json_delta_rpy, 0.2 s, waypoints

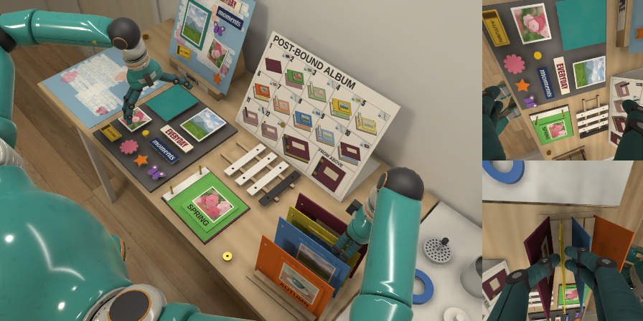R 495 -381 158, -11 17 -98, -99 -2 10, 6, tips 0 -12 146, 12 11 147, -12 10 147. L 504 224 171, 16 -11 -98, 93 -31 19, 126, tips 0 94 133, 12 -93 134, -12 -93 134. Base. Camera 47 -483 963, 46 41 -79, 67 -74 1

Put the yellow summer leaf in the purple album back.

{"right": {"position": {"x": 0.3, "y": 0.1, "z": -0.1}, "rotation": {"roll": 0.0, "pitch": 0.1, "yaw": 0.0}, "grip": 0.00, "thumb": {"thumb_x": 0.0, "thumb_y": 5.0, "thumb_z": -0.1}, "index": {"index_x": 0.0, "index_y": -5.5, "index_z": -0.1}, "middle": {"middle_x": 0.0, "middle_y": -4.9, "middle_z": 0.0}}, "left": {"position": {"x": 0.2, "y": 0.0, "z": 0.0}, "rotation": {"roll": 0.0, "pitch": 0.0, "yaw": 0.1}, "thumb": {"thumb_x": 0.0, "thumb_y": 0.2, "thumb_z": -0.2}, "index": {"index_x": 0.0, "index_y": -0.1, "index_z": -0.1}, "middle": {"middle_x": 0.0, "middle_y": -0.1, "middle_z": -0.1}}}
